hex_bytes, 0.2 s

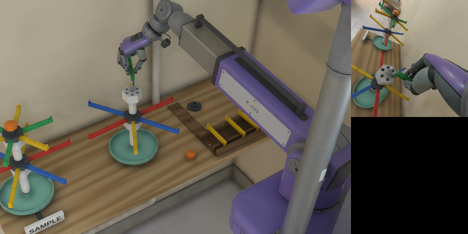R -106 989 1332, -3 100 -1, -99 -3 -10, 7, tips 14 37 122, 23 58 122, 5 59 123, -8 29 64, -17 31 57. Base. Camera 1297, 2 66 75, 100 -3 0

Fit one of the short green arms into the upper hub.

80680582F7CE7B687EFFF800800800800800800800800800800800800800800800800800800
